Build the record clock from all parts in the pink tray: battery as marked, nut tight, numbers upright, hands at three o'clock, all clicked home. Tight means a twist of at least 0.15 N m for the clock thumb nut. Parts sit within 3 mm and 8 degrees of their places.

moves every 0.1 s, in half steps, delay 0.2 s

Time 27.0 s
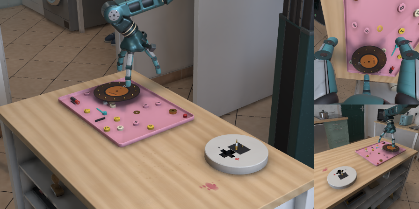C526 R477681682500600500403500474148t500416653i573542653m427542653e519598692

hold
B505500496
B518500487
B533499475
B541499469
R487508500 B538499472
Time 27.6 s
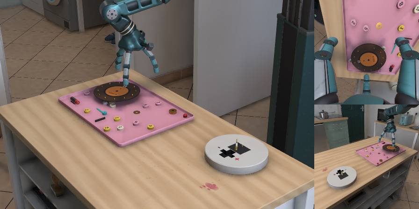C526 R473680684499600500403499476148t500416653i573542653m427542653e516598693

B524500484
hold
hold
hold
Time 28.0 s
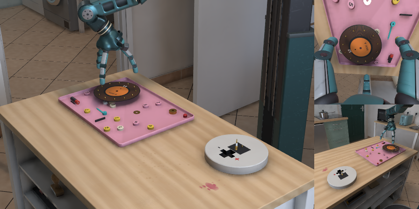C526 R455683690501600500402501483148t500416653i573542653m427542653e500598696

R514492501
hold
hold
hold
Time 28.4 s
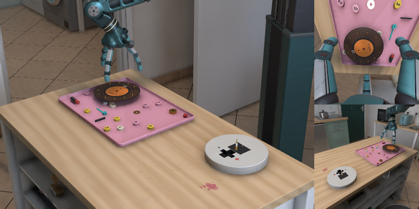C526 R460680690499600500402499483148t500416653i573542653m427542653e501598696

hold
hold
hold
R493496500500536500500
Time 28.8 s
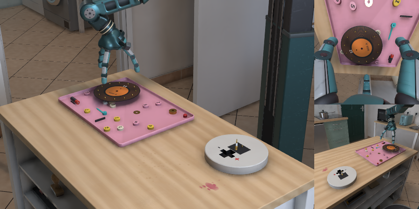C526 R458681690500600500402500483148t500416653i573542653m427542653e501598696

R481494499500572500500
R477488498500592500500
R481488499498592499500
R482486497499592502500
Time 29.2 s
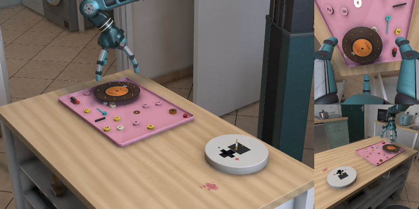C526 R455680689500600501403500522148t500416653i573542653m427542653e500597700

R482484497499592502500
R481486496500592500500
R474486498498592499500
R472486497498592499500
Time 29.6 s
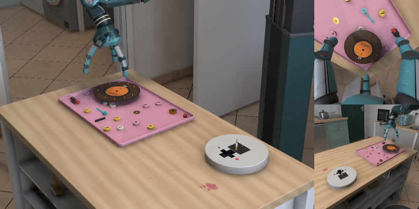C526 R452677689499600500436499577148t500416653i573542653m427542653e505605705

R472484497500592500500
R471480496500592500500
R469478495500590500500
R465476494500590500500
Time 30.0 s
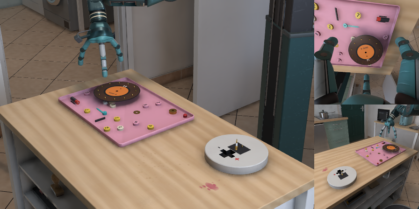C526 R446674688500600500488500599148t500416653i573542653m427542653e509610707

R456472492500592500500
R440464491499592502500
R425452487500586503500
R419448485502560501500
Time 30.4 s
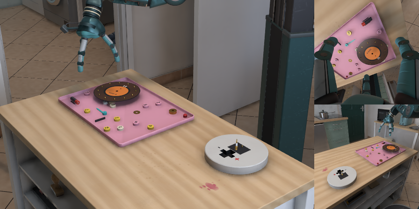C526 R438669687501600500550500586148t500416653i573542653m427542653e513613705

R423450486500534500500
R452468492500514500500
R482488497
hold
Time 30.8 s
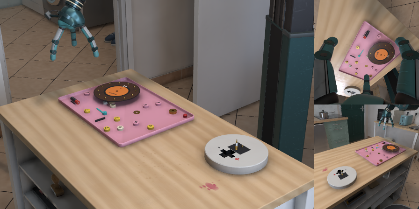C526 R422658684500600500579500561148t500416653i573542653m427542653e501600701

R502498501
R502500501
R500506500e502508501
R500518500e502520501
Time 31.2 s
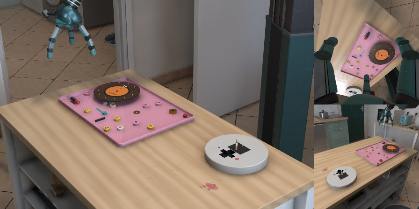C526 R422658684500600500579500561148t500416653i573542653m427542653e501600701

R500532500e502532501
R500542500e500540500
R500552500e500544500
R500554500e500546500
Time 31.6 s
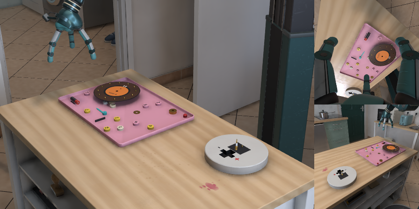C526 R422663684500600500579500561148t500416653i573542653m427542653e502603701

R500552500e500546500
R500546500e500546500
R500544500e500546500
R500544500e500546500
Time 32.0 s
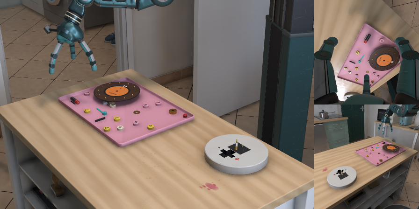C526 R422674684500600500579500561148t500416653i573542653m427542653e501612701

R500544500e500546500
R500546500e500546500
R500546500e500546500
R500546500e500546500
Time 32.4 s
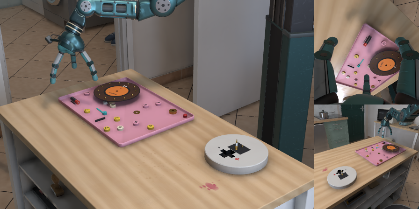C526 R422684684500600500579500561148t500416653i573542653m427542653e501624701

R500546500e500546500
R500544500e500546500
R500544500e500546500
R500542500e502546501
